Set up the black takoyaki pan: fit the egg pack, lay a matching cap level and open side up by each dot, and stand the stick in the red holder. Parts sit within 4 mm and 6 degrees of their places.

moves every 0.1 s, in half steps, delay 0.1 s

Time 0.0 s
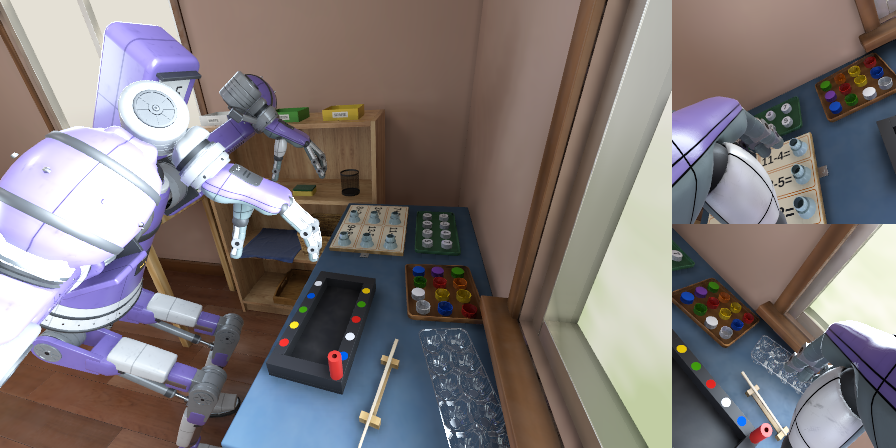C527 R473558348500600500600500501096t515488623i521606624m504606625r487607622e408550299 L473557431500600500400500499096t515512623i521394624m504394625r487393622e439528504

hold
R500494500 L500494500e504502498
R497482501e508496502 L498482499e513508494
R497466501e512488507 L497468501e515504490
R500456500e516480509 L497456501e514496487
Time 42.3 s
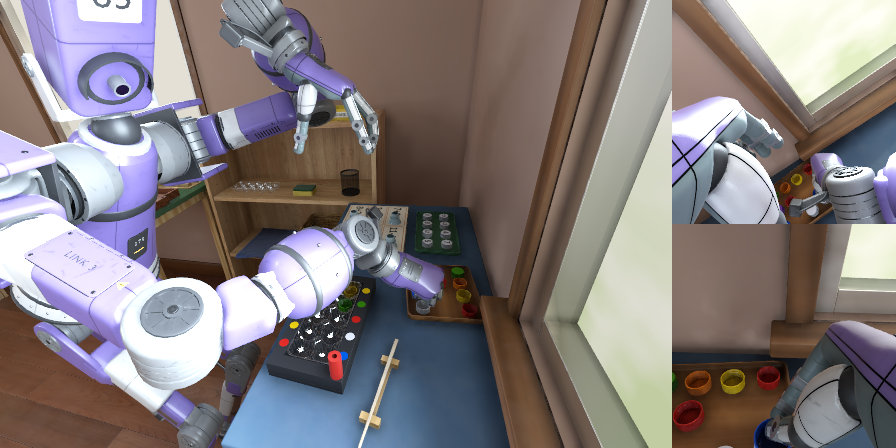C527 R537605373526586543586500448000t515538625i517551625m506543569r490541561e450561311 L497527373500600500404500526096t515512623i521394624m504394625r487393622e487516444

R395504513501486503500t501507498m500500499r500500499e465516452
R395504513501486503500i500499499e465514457
R395504513499486502500i500499499m500501498r500501498e466514462
R397502514500488500500i500499499e466512467
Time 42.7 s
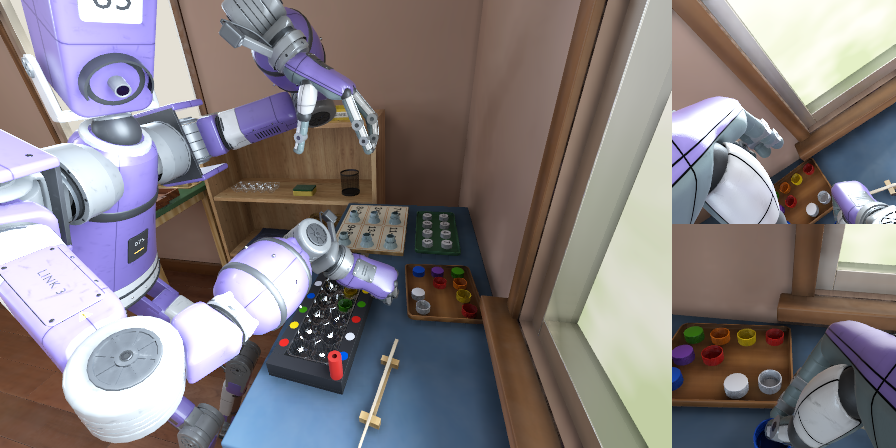C527 R515605376522586545590500457000t515538625i517551625m506543568r490541560e443565300 L497527373500600500404500526096t515512623i521394624m504394625r487393622e487516444

R400504514502488501500i500499499e468512472
R408504512501488503500e472512477
R430504510499490502500e479510484
R457502507500494500500
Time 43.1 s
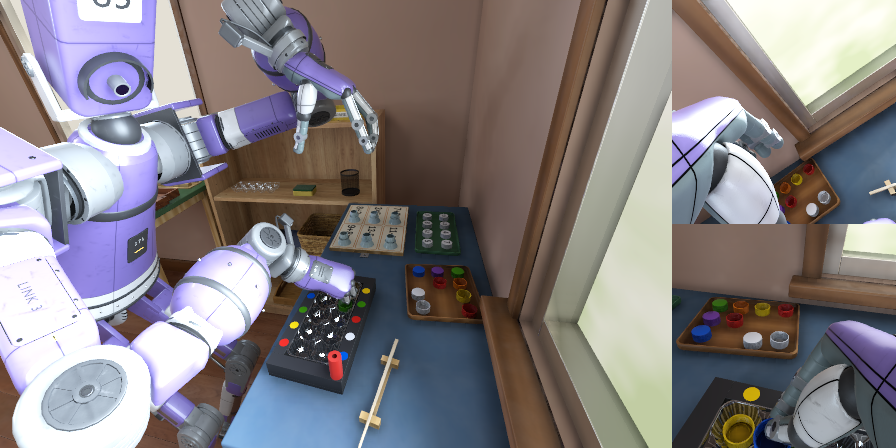C527 R495606379518586547593500464000t515538625i517551625m506544566r490542559e436567294 L497527373500600500404500526096t515512623i521394624m504394625r487393622e487516444

R479500504500496500500i500500499
Rt501506498i500501499m500500501r500499501
R500500500
Ri500500499
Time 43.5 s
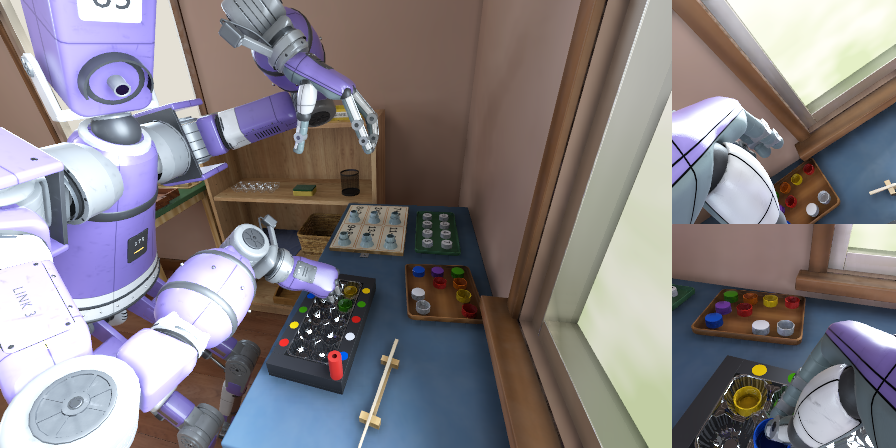C527 R489606380517586547594500467000t516538625i517551625m506544567r490542559e434568293 L497527373500600500404500526096t515512623i521394624m504394625r487393622e487516444

R500504500i500500499
R501516498
R504530498
R504534498
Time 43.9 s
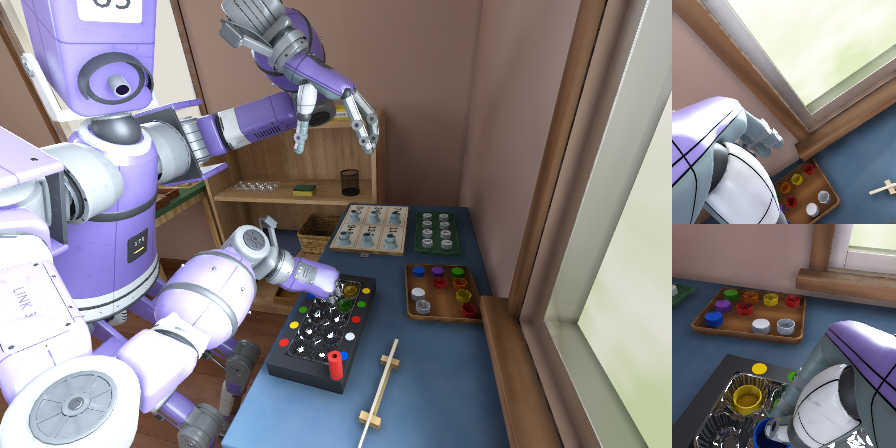C527 R489607380517587547594500467000t516538625i517551625m506544567r490541560e434569293 L497527373500600500404500526096t515512623i521394624m504394625r487393622e487516444

R501530498
R500516500
hold
hold
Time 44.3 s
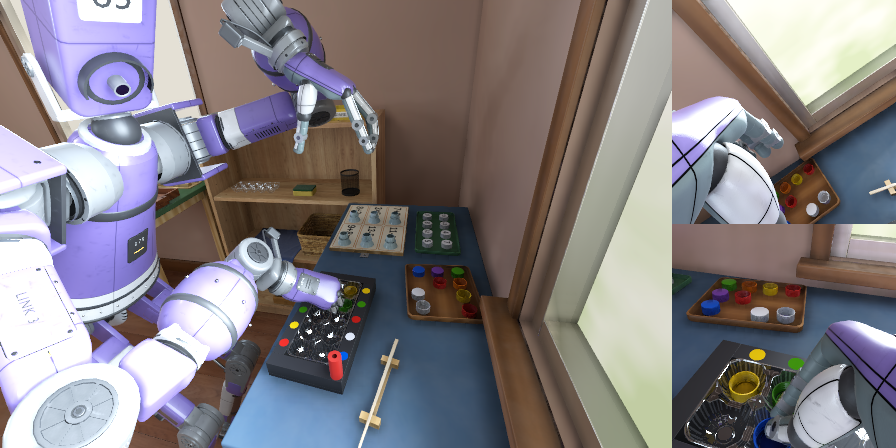C527 R490613380517586547595500467000t516538625i517551625m506544567r490541560e432571294 L497527373500600500404500526096t515512623i521394624m504394625r487393622e487516444

Rt501504499
R500502500t500501500
Rt500499500i500501500
R500500500t500499500i500502501
R500496500t500499499i499503501
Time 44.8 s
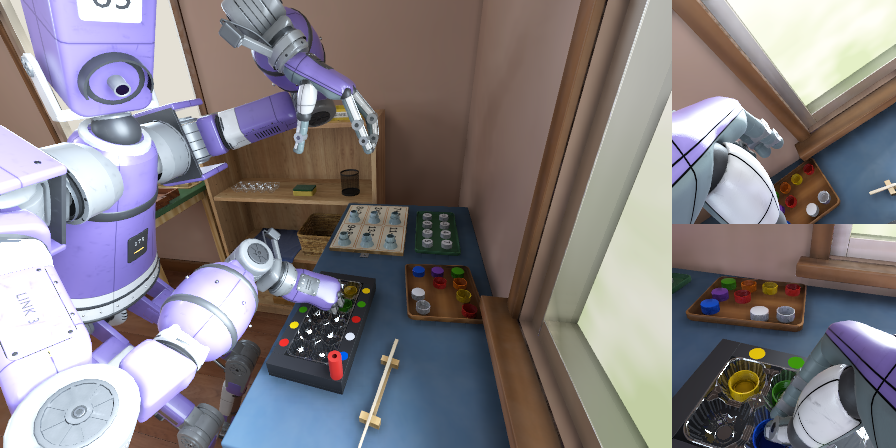C527 R490613380517586547594500467000t516537625i517551625m506544567r490541560e432572294 L497527373500600500404500526096t515512623i521394624m504394625r487393622e487516444

R497494501t500498499i499504501
R497492501t500494500i499509501m500500501r500500501
R495486501t500494500i499510500m500499504r500499504e506490497
R489480503t500497500m500499505r500499505
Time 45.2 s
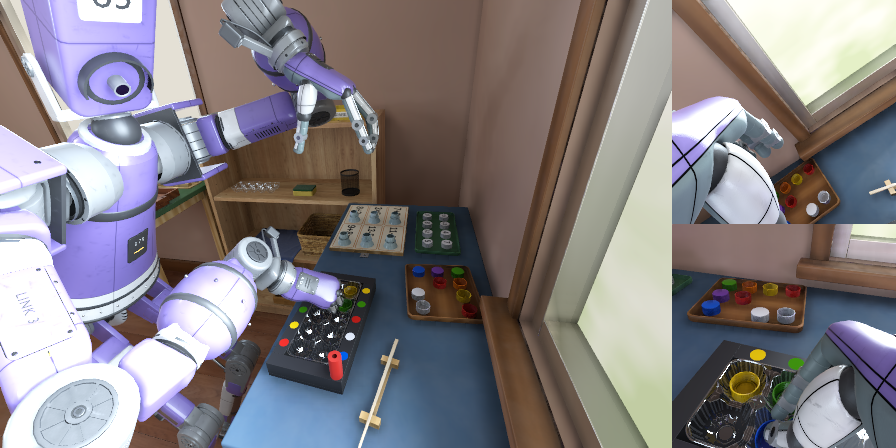C527 R489612380517586547594500467000t515534624i516554626m506544568r490541560e432571294 L497527373500600500404500526096t515512623i521394624m504394625r487393622e487516444

R483480506t500501500i500503499m500499505
R487494506t500503500i500501499m500500502r500500502
R493508505m500500502r500500501
R497516501r500500501
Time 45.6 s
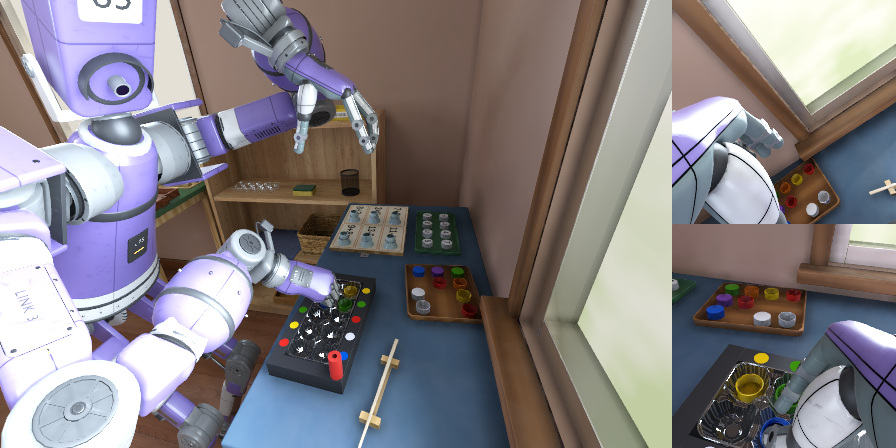C527 R487609381517586547594500467005t515532624i516561626m506543573r490540565e433570294 L497527373500600500404500526096t515512623i521394624m504394625r487393622e487516444

R497514501
R500508500
hold
Rt499500500
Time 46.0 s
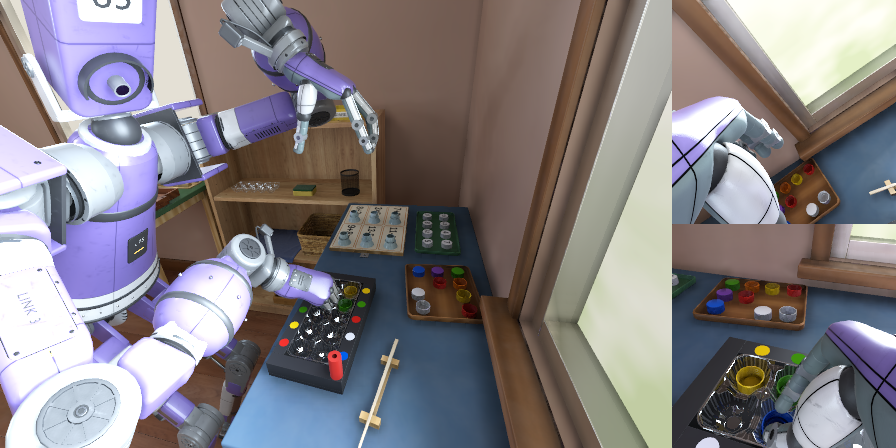C527 R486611381517586547594500467004t516533624i516561625m506543574r490540566e432572294 L497527373500600500404500526096t515512623i521394624m504394625r487393622e487516444

hold
Ri499500500
hold
R502498501499498502500
R504484500496492500500
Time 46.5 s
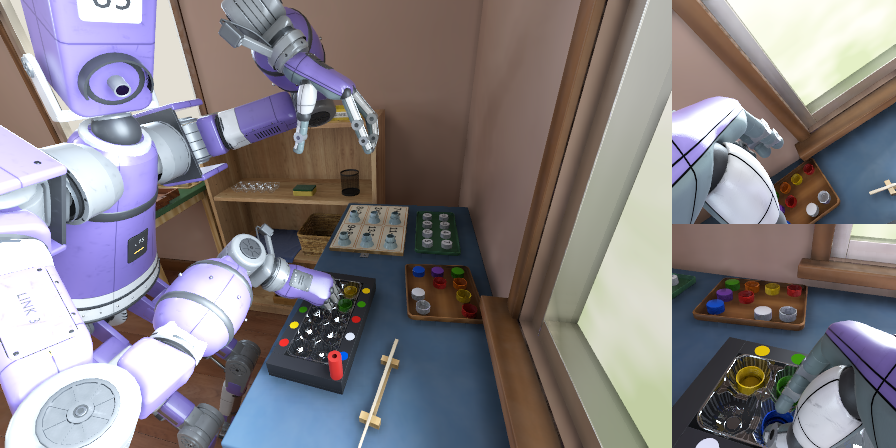C527 R486611381517586547595500467004t515533624i515561625m506543574r490540566e432572294 L497527373500600500404500526096t515512623i521394624m504394625r487393622e487516444

R516472500489484498500
R534466497485476498500e531448495
R551472495482470499500e534440497
R568484491480468498500e532444500
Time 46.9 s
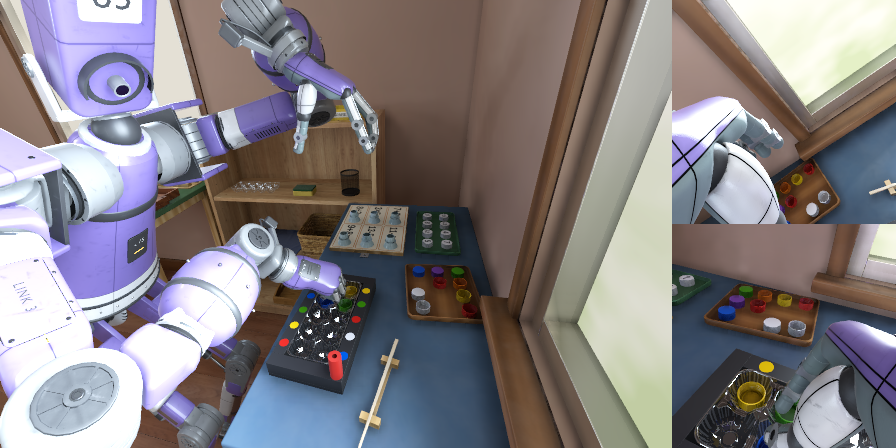C527 R491606380511590542598497480004t515533624i515561625m506543574r490540566e436566293 L497527373500600500404500526096t515512623i521394624m504394625r487393622e487516444

R575494490480470498500e532452509
R576496488480470498500e531456514
R578496489480470498500e533456519
R577498491481470496500e533460526
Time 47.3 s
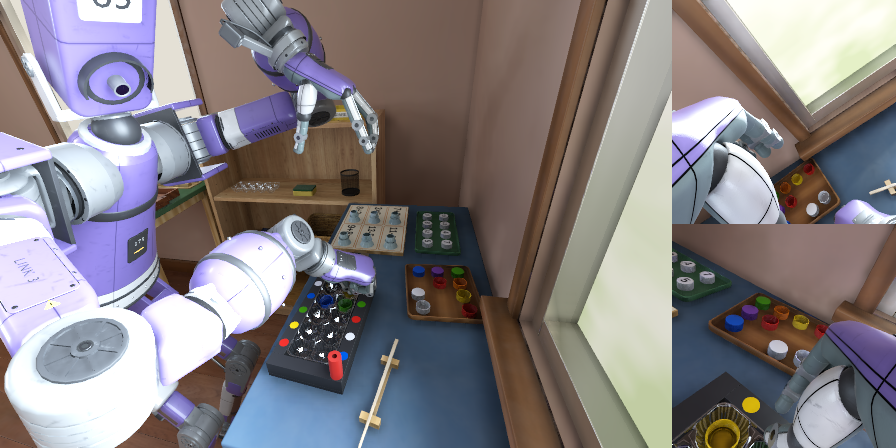C527 R506605378504595530600495503004t515533624i515561625m506543574r490540566e443555295 L497527373500600500404500526096t515512623i521394624m504394625r487393622e487516444

R577498491481470496500
R578500489479468497500
R576500488479470497500
R575498490481470496500
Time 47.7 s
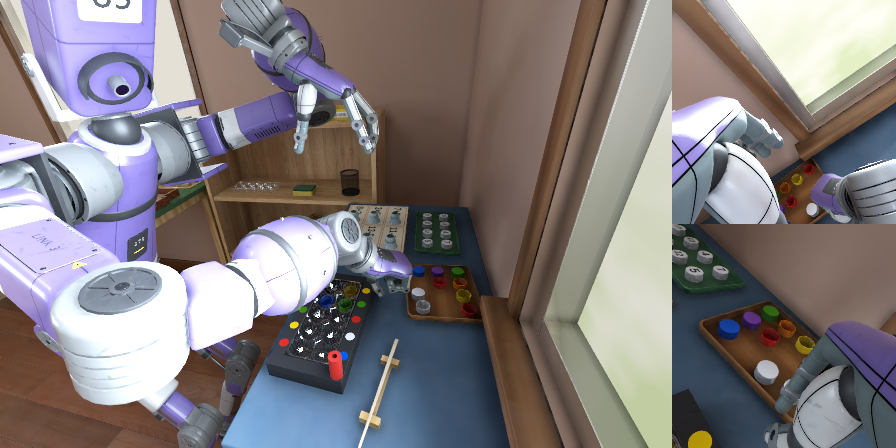C527 R522605375500599517597496525004t515533624i515561625m506543574r490540566e450547301 L497527373500600500404500526096t515512623i521394624m504394625r487393622e487516444

R570500490481470496500
R560508493483474497500
R542516494486478496500
R525522496489482498500
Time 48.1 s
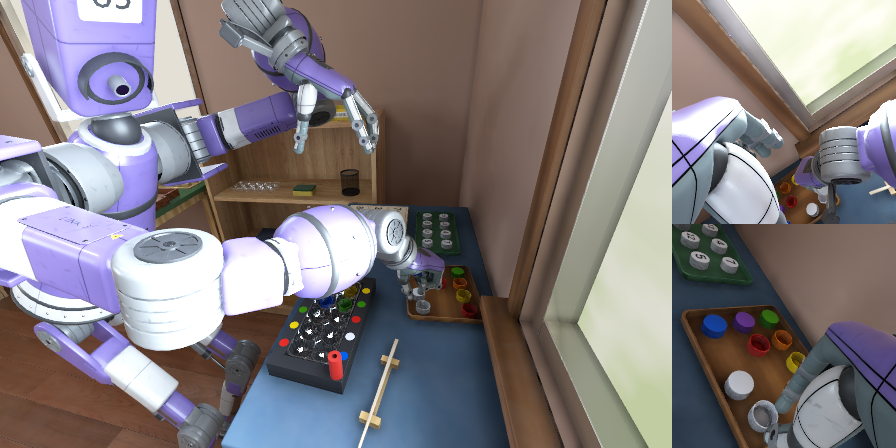C527 R535606373499600505590498544004t515533624i515561625m506543574r490540566e456544312 L497527373500600500404500526096t515512623i521394624m504394625r487393622e487516444

R513520498492488498500
R504512500
hold
hold
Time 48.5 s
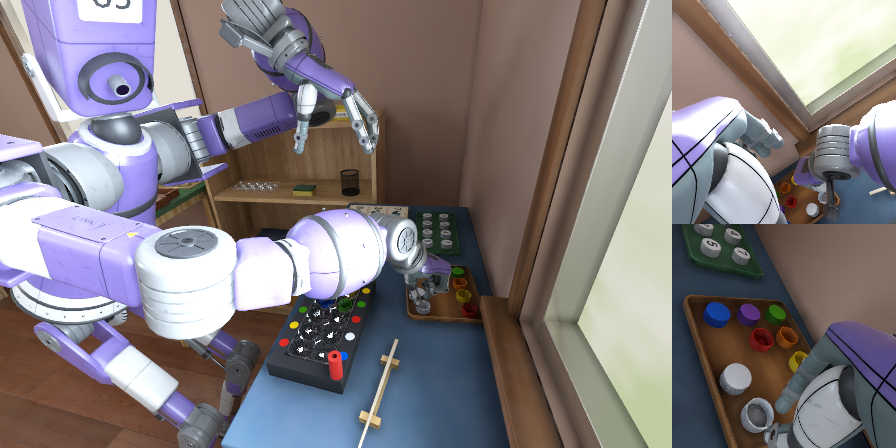C527 R538609372500600501586499551004t515533624i515561625m506543574r490540566e458546317 L497527373500600500404500526096t515512623i521394624m504394625r487393622e487516444

R496518507t500502500i500499500e503500506
R495534513t500503499i500497499
R495538513t501506498i501495498m500500497r500500498
R497532505t500501500i500499500m499500500r500500501
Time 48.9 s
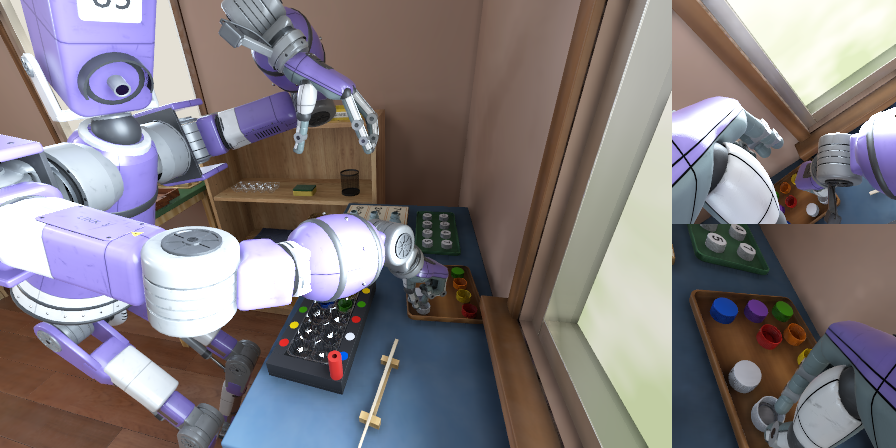C527 R537613374500600500586500551001t515535624i516559625m506543574r490540566e458547318 L497527373500600500404500526096t515512623i521394624m504394625r487393622e487516444

R497520501t500504499i500497499m500500499r500500499
Ri500498500m500500497r500500497
Rr500500497
Rm500500497r500500497
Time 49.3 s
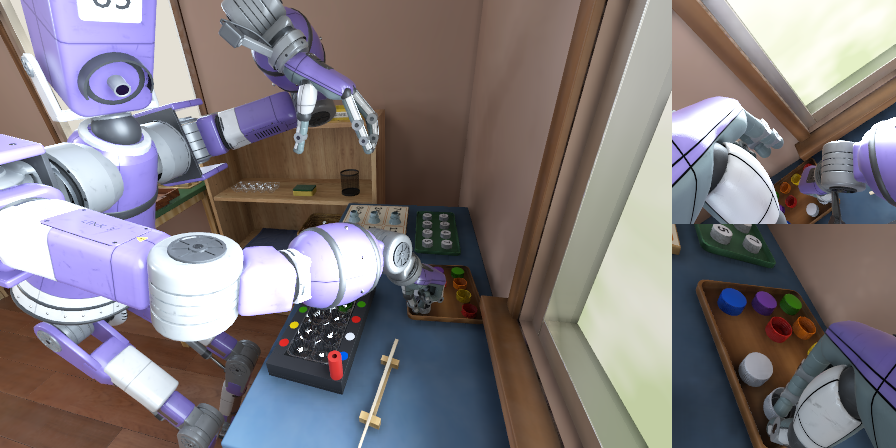C527 R536617374500600501586499551000t515539623i516555624m506544571r490540563e458549319 L497527373500600500404500526096t515512623i521394624m504394625r487393622e487516444

Ri500499500m500500497r500500497
Rm500500497
R501496498r500501498
R498478499t500502500i500499500m500500498
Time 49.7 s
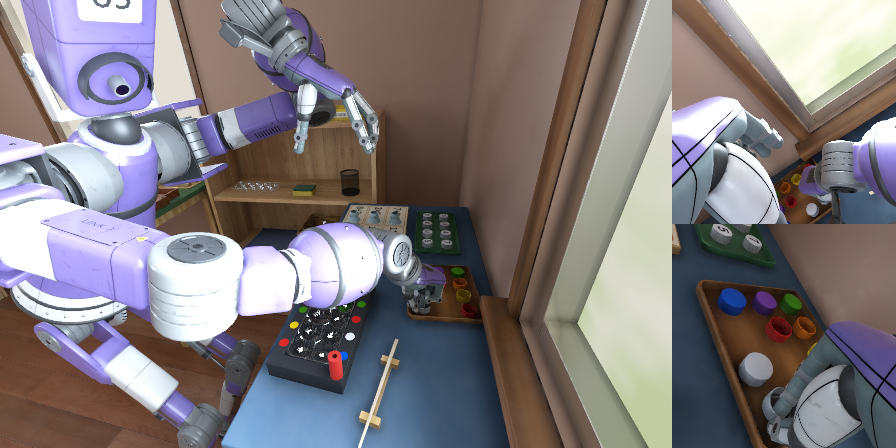C527 R536617374500600501586499551000t515540623i516555624m506544568r490540560e458549319 L497527373500600500404500526096t515512623i521394624m504394625r487393622e487516444

R492456498r500501499
R479446492500506500500
R466450487499514502500i500497499
R450466483500524500500t501502499
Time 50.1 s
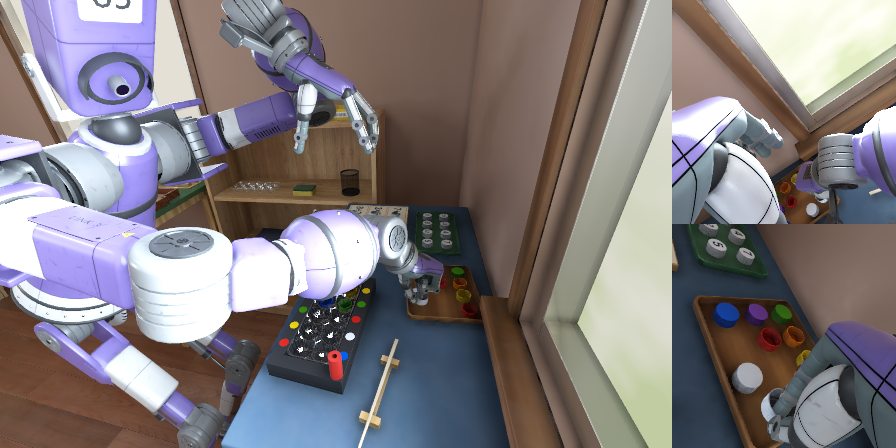C527 R534608373501600500588499548000t515540623i516555625m506544566r490541559e457545315 L497527373500600500404500526096t515512623i521394624m504394625r487393622e487516444

R440484479500532500500
R434498478501534503500e481486457
R432500477501536503500t500503500
R431500476500536500500
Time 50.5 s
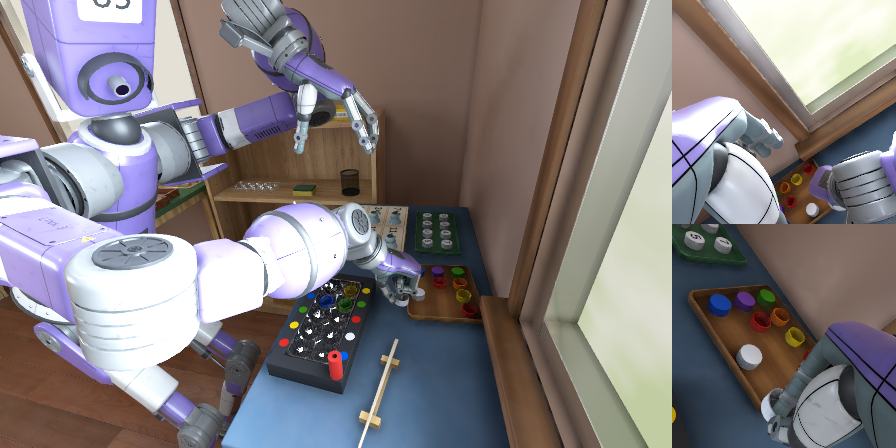C527 R521605369500600500596500528000t515540623i516554624m506544566r490541559e453541304 L497527373500600500404500526096t515512623i521394624m504394625r487393622e487516444

R430502478500536500500
R430502478501536503500
R432502477501536503500
R432502477499534502500e487506483
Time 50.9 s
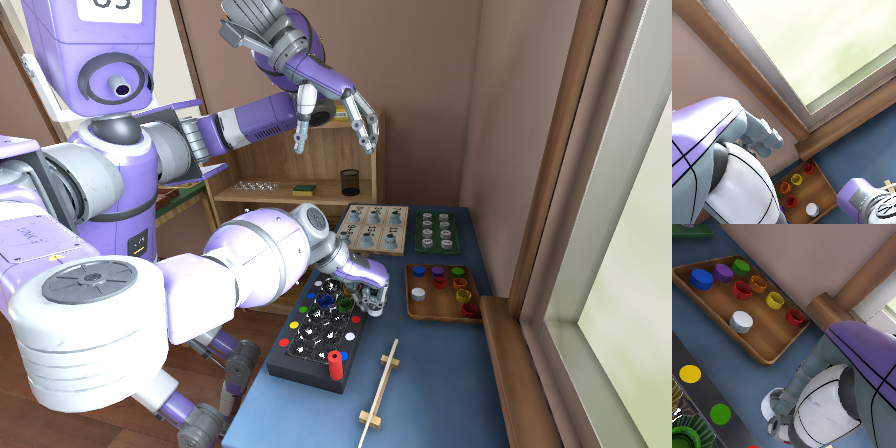C527 R507605364501600501600499502000t515540624i516554624m506544566r490541559e448542297 L497527373500600500404500526096t515512623i521394624m504394625r487393622e487516444

R428502477499536502500t500503499e489506487
R432502477499534502500e490508490
R436502479499532502500e492510491
R452502484499526502500
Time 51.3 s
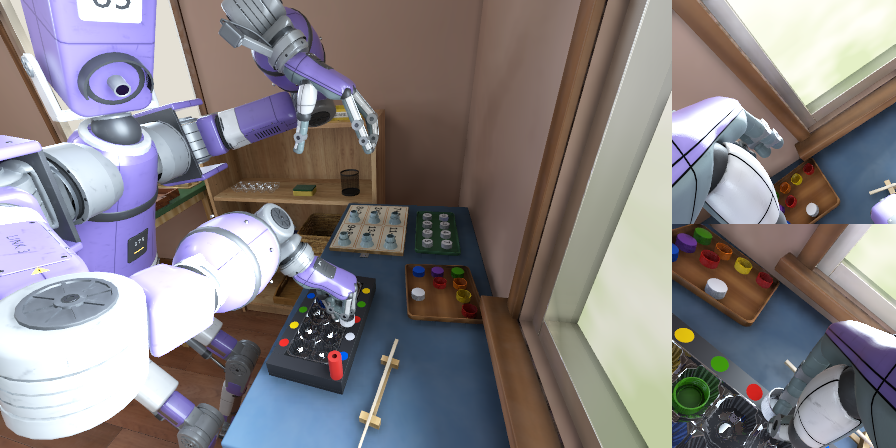C527 R493605360501600500597499478000t515541624i516554624m506544566r490541559e445544294 L497527373500600500404500526096t515512623i521394624m504394625r487393622e487516444

R467504490499518502500
R484502495
hold
hold
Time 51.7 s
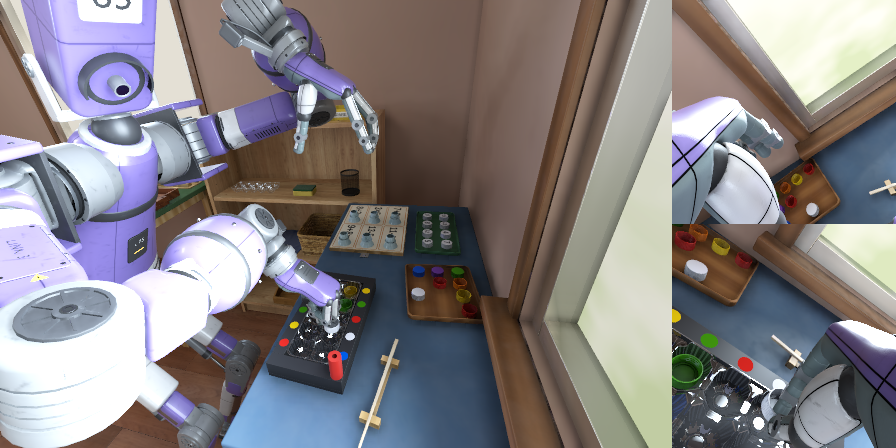C527 R486606358501600500594500467000t515541624i516554624m506544566r490541559e444546293 L497527373500600500404500526096t515512623i521394624m504394625r487393622e487516444

hold
R501514498
R502530497
R502536497
R501530498
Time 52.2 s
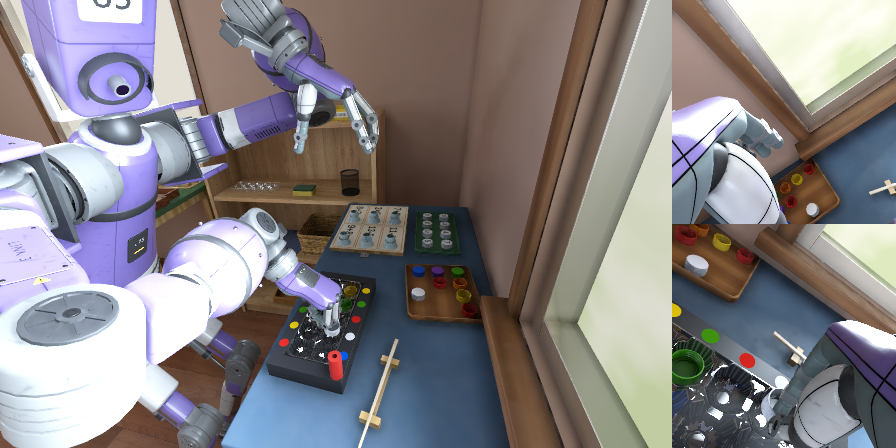C527 R487608357500600500595500467000t515541624i516554624m506544566r490541559e444547293 L497527373500600500404500526096t515512623i521394624m504394625r487393622e487516444

R500516500
hold
R500500500
hold
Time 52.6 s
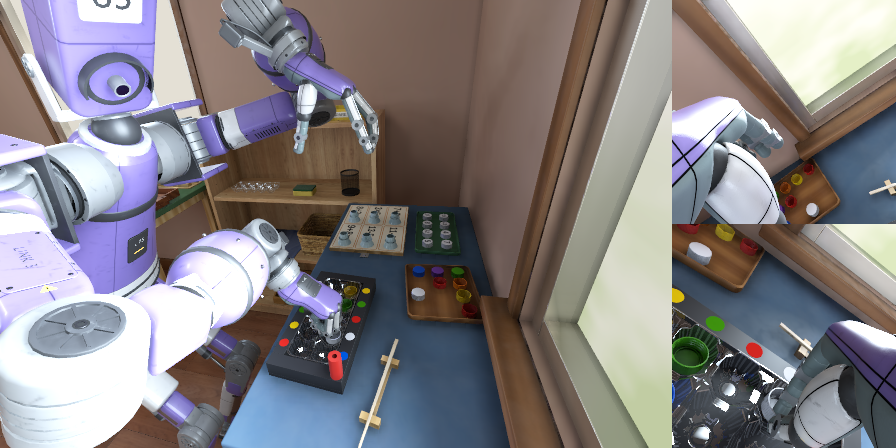C527 R487612357500600500595500467000t515541624i516554624m506544566r490541559e444550293 L497527373500600500404500526096t515512623i521394624m504394625r487393622e487516444

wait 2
Rt500502500i500499500
R500502500t499500500i500499500
Rt500499500i500501500
R500500500t500498500i500502500
R500496500t501497500i500503500
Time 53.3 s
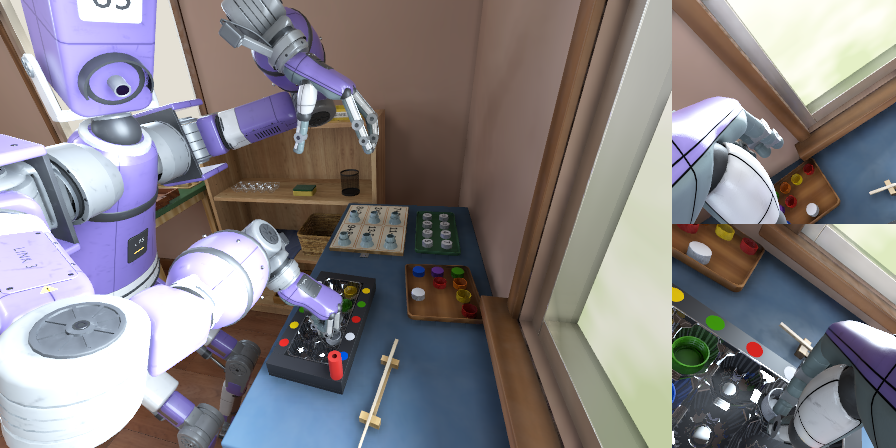C527 R487613357500600500595500467000t515540624i516555625m506544566r490541559e444550293 L497527373500600500404500526096t515512623i521394624m504394625r487393622e487516444

R503494499t500498500
R503490499t500497500m500500502r500499502
R504486498t500497500i499502500m500498504r500499505
R510482499t500497500m500498504r500499505e504484500
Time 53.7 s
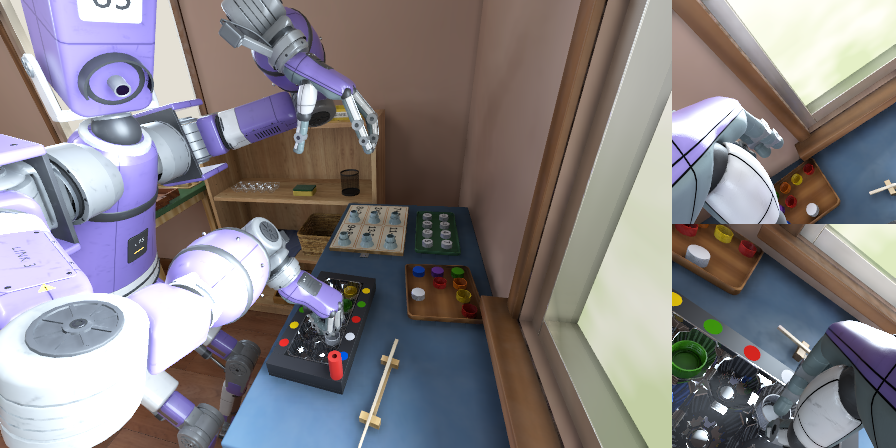C527 R487611357500600500595500467000t515537624i516558625m506544567r490541560e444549293 L497527373500600500404500526096t515512623i521394624m504394625r487393622e487516444

R517484498m500499504r500500504e506482501
R516496500i500501501
R509510501r500500502
R503516499t500499500m500501502
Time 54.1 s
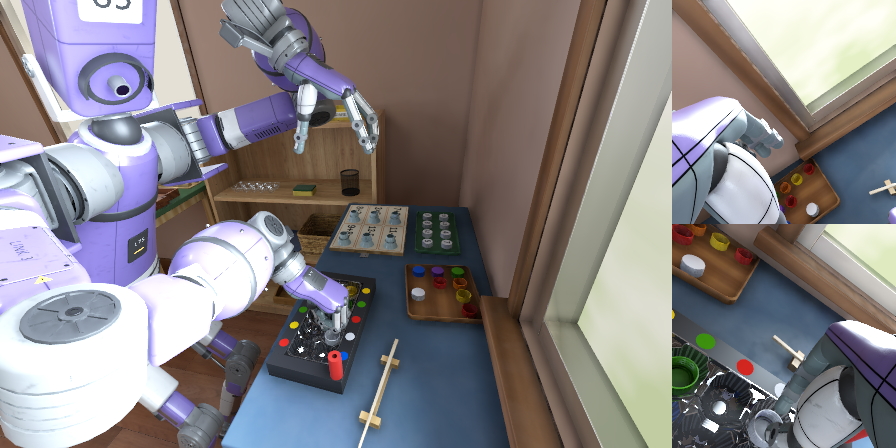C527 R490609357500600500595500467002t515534624i516560625m507542572r490540565e445547293 L497527373500600500404500526096t515512623i521394624m504394625r487393622e487516444

R500514500
R500508500
Rm500501501
hold
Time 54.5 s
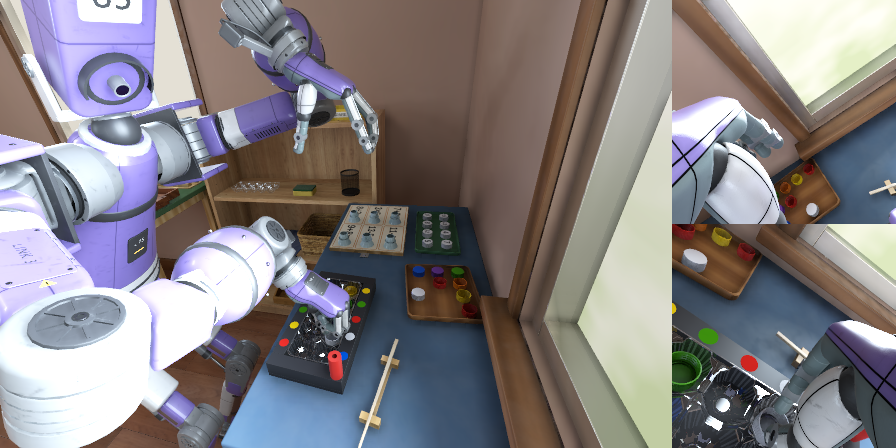C527 R490611357500600500595500468003t515533624i516560626m507543574r490540566e444548294 L497527373500600500404500526096t515512623i521394624m504394625r487393622e487516444

Ri500501500
Rt501500501
hold
Rt500499501i499502500
R505486503504504498500t500492500i498509499
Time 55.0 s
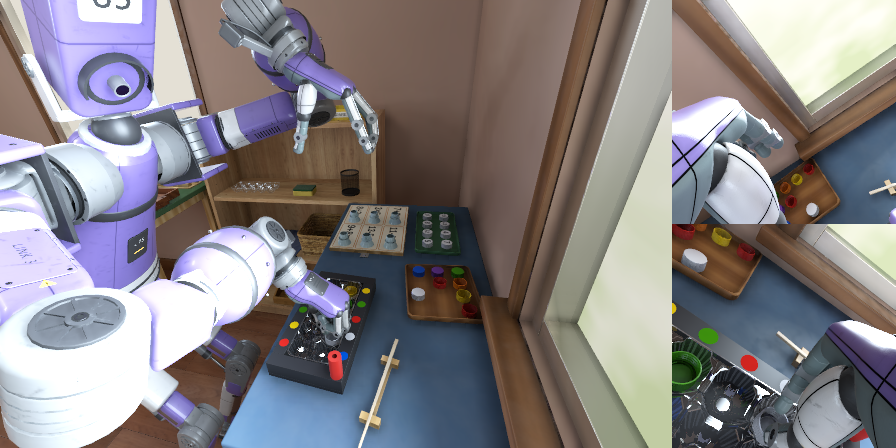C527 R490611357500600500595500467004t515533625i516560626m507544574r490540566e444548294 L497527373500600500404500526096t515512623i521394624m504394625r487393622e487516444

R512468511509508496500t500486500i498515499
R533464531514512492500t500489499i499515499
R557476554517516491500t500495499i500506500e531502543
R574490568518518489500t500499500i501499501e538508561
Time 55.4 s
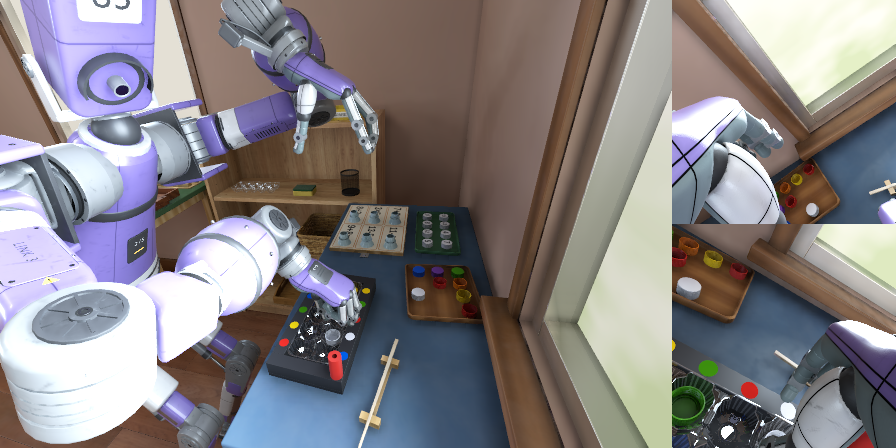C527 R495606361504600507592499461023t515522624i514574624m507544574r490540566e445548295 L497527373500600500404500526096t515512623i521394624m504394625r487393622e487516444

R582496575519518488500e540514571
R582500575519518488500e533522575
R580500574519518488500i500499500e529522577
R582500575520518486500e526520582
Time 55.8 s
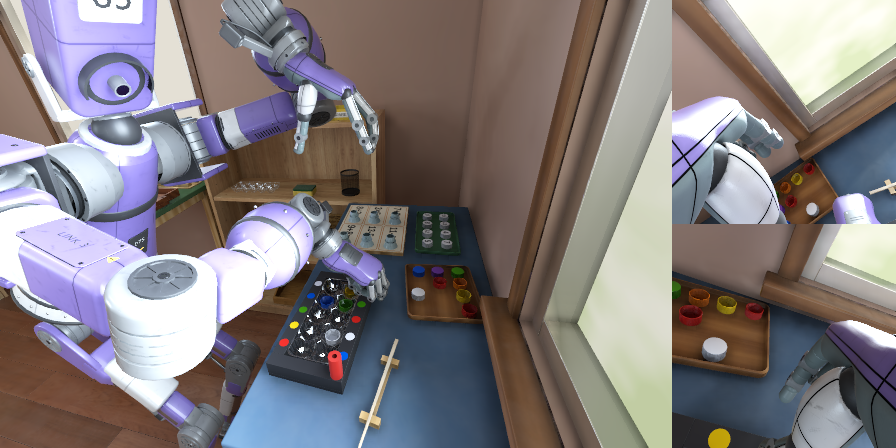C527 R512605376513597518586498449022t515521625i515572626m507544574r490540566e453551309 L497527373500600500404500526096t515512623i521394624m504394625r487393622e487516444

R582502577520518486500e523518587
R580500574519518488500e519514592
R581500576519518488500e513512598
R570506566517516487500e507512592
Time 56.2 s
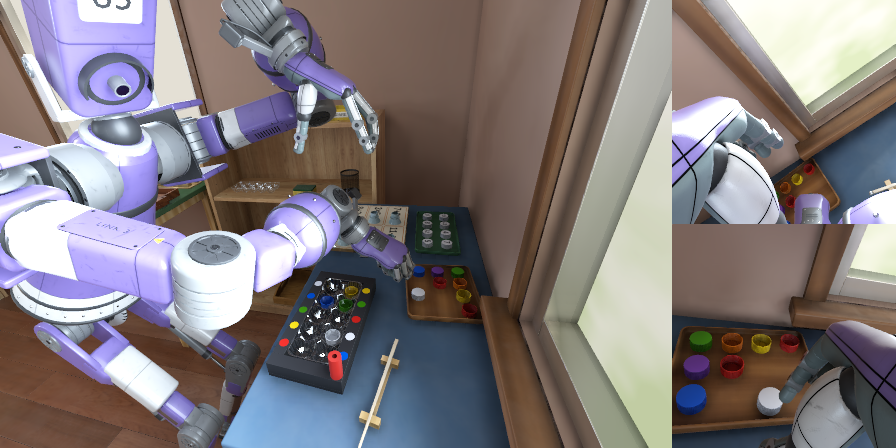C527 R529605392524593529579499438022t515521625i515572625m507544574r490540566e459554327 L497527373500600500404500526096t515512623i521394624m504394625r487393622e487516444

R553514552516514488500
R538524534512512491500
R521532519508510493500
R511526509506506494500
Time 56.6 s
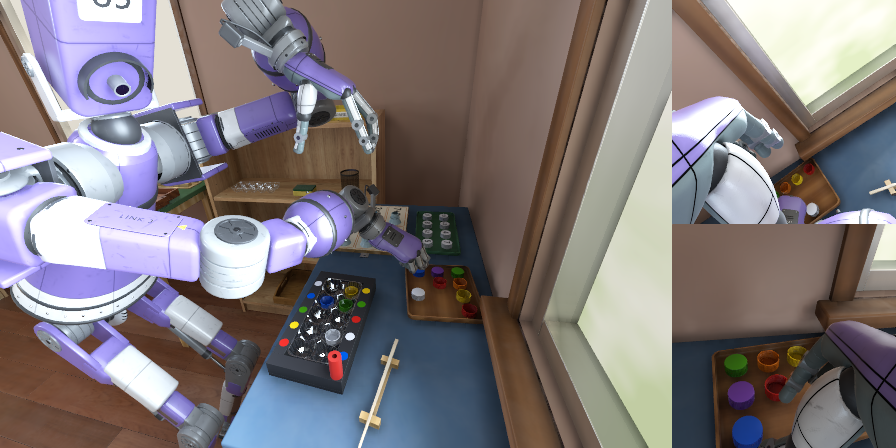C527 R540608402533588535572500431022t515521625i515572625m507544574r490540566e459557343 L497527373500600500404500526096t515512623i521394624m504394625r487393622e487516444

hold
R500502500
hold
R500502500
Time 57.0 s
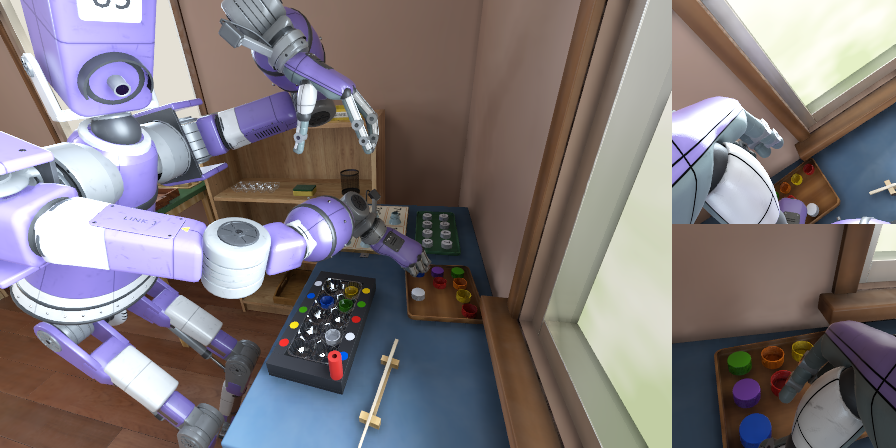C527 R541611403535586536571500430022t515521625i515572625m507544574r490540566e458559346 L497527373500600500404500526096t515512623i521394624m504394625r487393622e487516444

R508504507
R514510515
R519516520
R517522519
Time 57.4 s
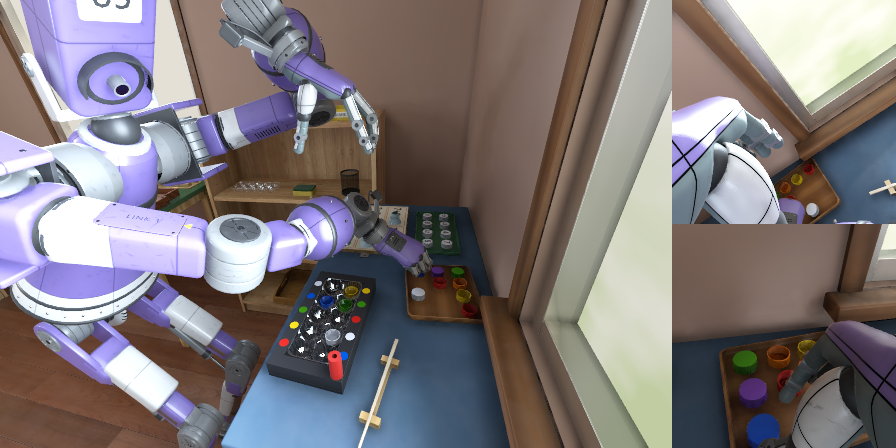C527 R543612405535586536571500430022t515521625i515572625m507544574r490540566e458559349 L497527373500600500404500526096t515512623i521394624m504394625r487393622e487516444

R510524510
R504522505
R502516501
hold
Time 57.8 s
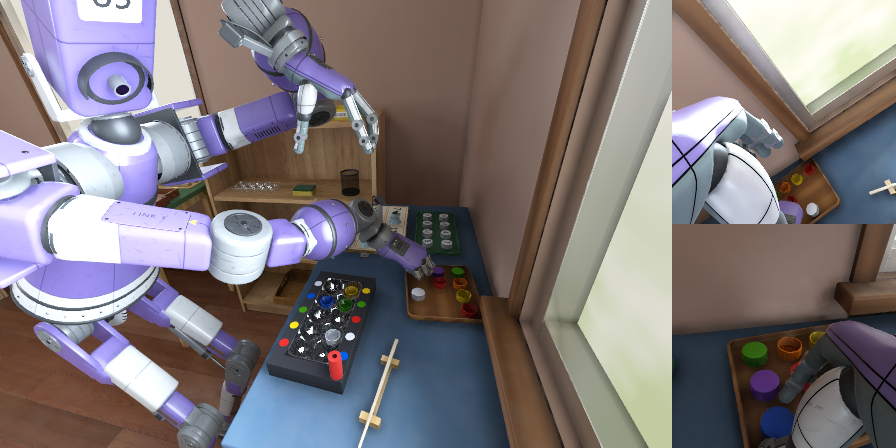C527 R545617407535586536571500430022t515521625i515572625m507544574r490540566e457560355 L497527373500600500404500526096t515512623i521394624m504394625r487393622e487516444

hold
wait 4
Li499500500m500510500r500504501
Li497500500m500534493r500524499
Li495500500m501555471r501558481
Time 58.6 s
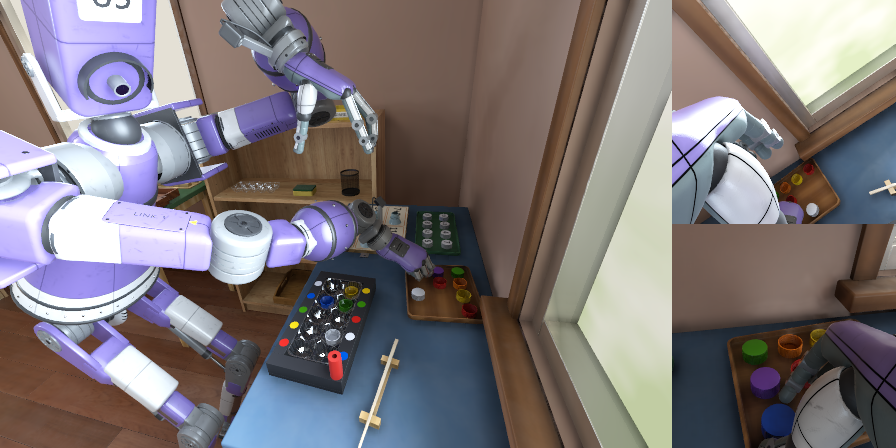C527 R545617407535586536571500430022t515521625i515572625m507544574r490540566e456560356 L497527373500600500404500526096t515512623i521394624m504400625r488396622e487516444

Li495500500m502549457r502559455
Lm502527462r503538450
Lm501508480
Lm500502492
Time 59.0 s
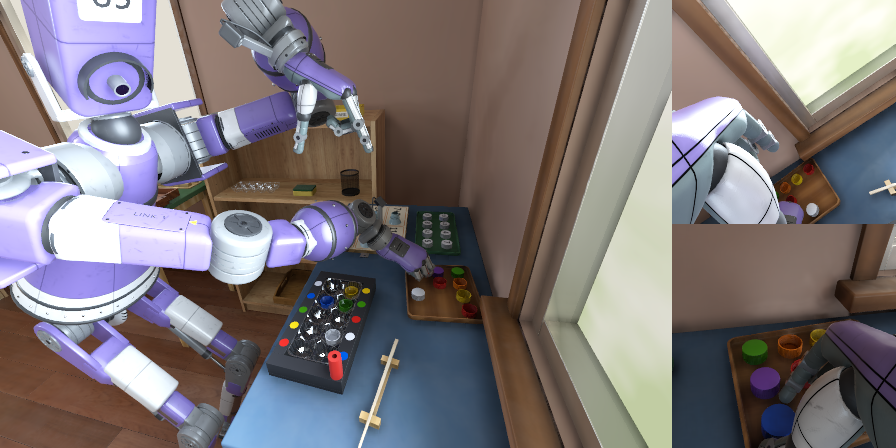C527 R545617407535586536571500430022t515521625i515572625m507544574r490540566e456560356 L497527373500600500404500526072t515512623i515395624m506456582r490460576e487516444

Lm500500495r500500494
Lm500500496r500499496
hold
Rt500505500i500496500 Lt500496501i500509502
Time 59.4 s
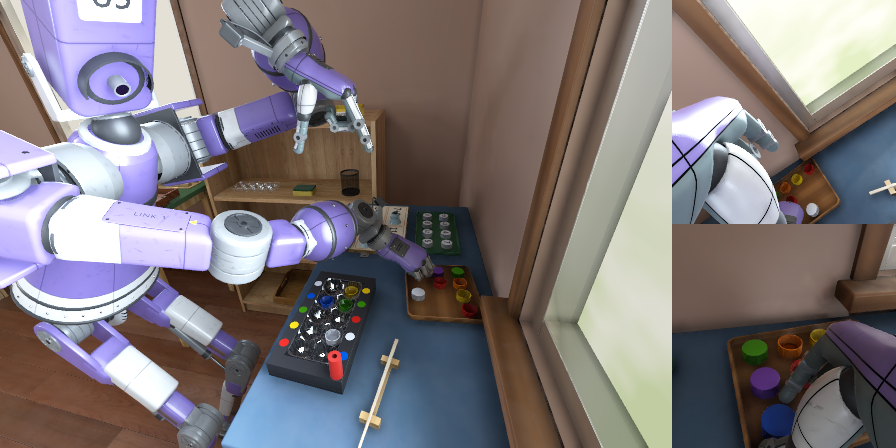C527 R545617407535586536571500430022t515521625i515572625m507544574r490540566e456560356 L497527373500600500404500526072t515512623i515395624m506457575r490460567e487516444

Rt500506500i500495500 Lt500491502i500515502
Ri500495500 Lt500489501i500516501
Rt500505500i500495500 Lt500487500i500512500
Rt500503499i500497499 Lt500490500i500511500
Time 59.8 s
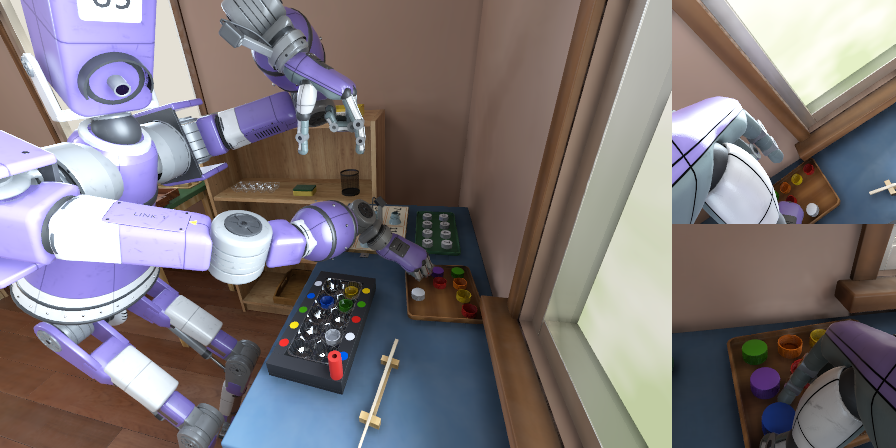C527 R545617407535586536571500430015t515526625i515568626m507544574r490540566e456560356 L497527373500600500404500526053t515502625i515411626m506457575r490460566e487516444

Rt501506498i501494498m500500497r500500497 Lt500489500i500512500
Lt500488500i500512500
Rt501507499i501493499m500500497r500500497 Lt500489500i500512500
Rt500507499m500500497r500500497 Lt500490500i500512500
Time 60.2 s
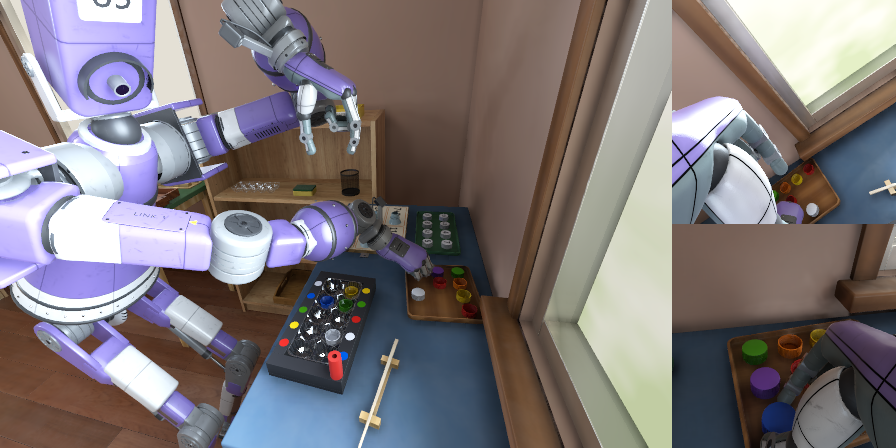C527 R545617407535586536571500430014t515526624i516567625m507544572r490540563e456560356 L497527373500600500404500526032t515488625i515425626m506457575r490460566e487516444

Rm500500497r500500497 Lt500491500i501513500
Lt500490500i500506500
Rm500500497r500501498 Lt500489500i500506500
Lt500488500
